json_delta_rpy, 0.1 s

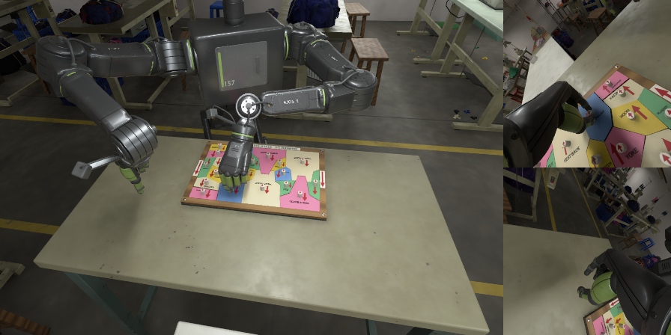R 399 -361 101, -2 -1 -100, -91 -42 2, 15, tips 15 26 124, 15 68 125, 6 44 74, -10 40 66, -22 39 60. L 410 -121 31, 3 -2 -100, -80 59 -4, 2, tips 15 -34 124, 16 -58 126, 6 -44 64, -10 -41 58, -22 -41 52. Base. Camera 950 -190 608, -71 17 -69, 26 96 -3

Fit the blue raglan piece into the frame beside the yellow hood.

{"left": {"position": {"x": -0.8, "y": 0.5, "z": 3.1}, "grip": 0.06, "thumb": {"thumb_x": 0.1, "thumb_y": 2.5, "thumb_z": 0.1}, "index": {"index_x": -0.9, "index_y": -2.5, "index_z": 0.2}}}
